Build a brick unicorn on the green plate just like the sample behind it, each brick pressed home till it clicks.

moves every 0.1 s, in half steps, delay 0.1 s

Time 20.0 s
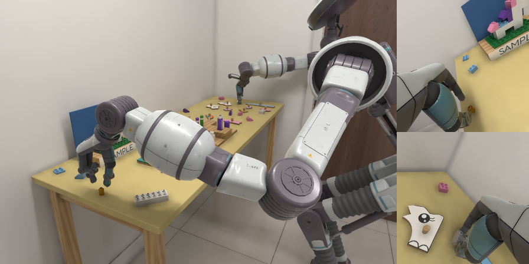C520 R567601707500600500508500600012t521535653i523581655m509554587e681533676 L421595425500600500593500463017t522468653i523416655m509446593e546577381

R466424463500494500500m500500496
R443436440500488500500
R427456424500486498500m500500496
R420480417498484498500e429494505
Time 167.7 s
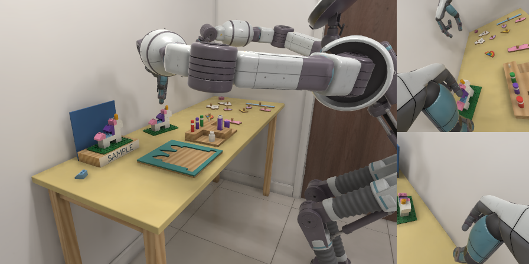C520 R481545637500600500400500508026t522526653i522590655m509554593e619497663 L455560543500600501500501400038t521482653i521402655m509446592e505513418

hold
hold
hold
hold
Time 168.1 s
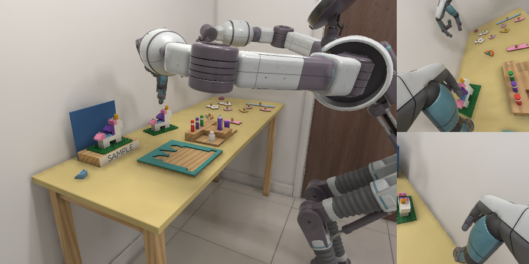C520 R481546637500600500400500508026t522526653i522590655m509554593e619497663 L455560542500600500500500400038t521482653i521402655m509446592e505513418

hold
hold
hold
hold
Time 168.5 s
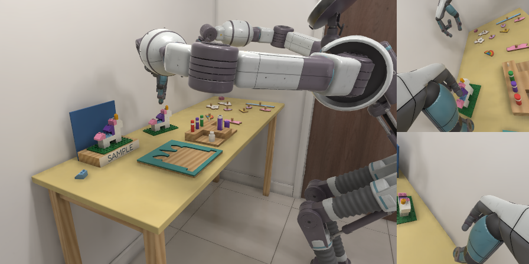C520 R481545637500600500400500508026t522526653i522590655m509554593e619497663 L455560542500600500500500400038t521482653i521402655m509446592e505513418

hold
hold
hold
hold
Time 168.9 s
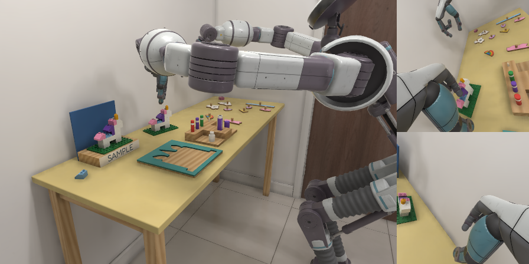C520 R481545637500600500400500508026t522526653i522590655m509554593e619497663 L455560542500600500500500400038t521482653i521402655m509446592e505513418

done
